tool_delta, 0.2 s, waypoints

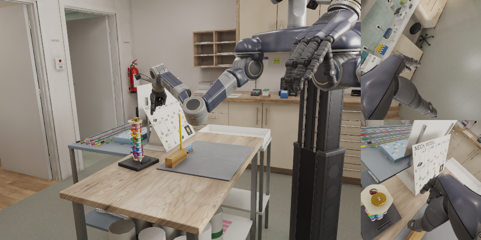R -149 280 1446, -20 98 1, 7 0 100, 46, tips 15 3 124, 15 84 125, 6 44 74, -10 40 66, -21 39 59. L 259 66 577, 0 100 0, 92 0 40, 96, tips 15 12 123, 21 -106 124, 4 -106 125, -13 -107 122, -28 -104 102. Base. Camera 565, -1 23 97, 100 4 0

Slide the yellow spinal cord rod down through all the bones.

R441513488496514516484t500513500i500488500m500500500r500500500l500500500 L500500500500500500500 B500500500
